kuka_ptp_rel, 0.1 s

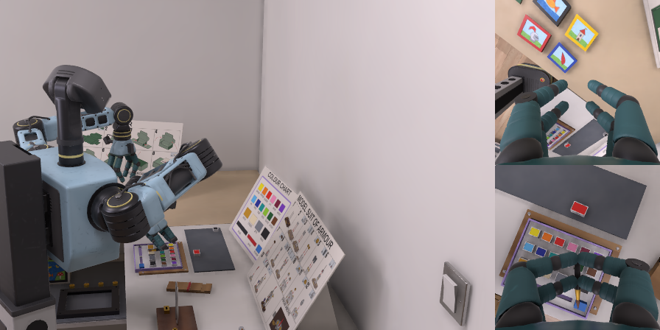R joints 108 -10 -116 103 -102 71 32, 381 89 53, 43 -5 -90, -11 -99 1, 0, tips 19 -6 108, 19 7 108, -19 8 109, -19 -8 109. L joints 104 81 -96 95 93 -97 -153, 443 457 165, 0 0 -100, 98 21 0, 27, tips 19 22 131, 19 -22 131, -19 -21 131, -19 21 131. Torso joints 643. Base. Camera -627 -1516 931, 60 73 -31, 78 -63 2

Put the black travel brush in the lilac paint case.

R: PTP_REL {A1 -0.25, A2 -0.15, A3 0.16, A4 -0.47, A5 -0.60, A6 -1.75, A7 -4.05}
L: GRIP(27.4)
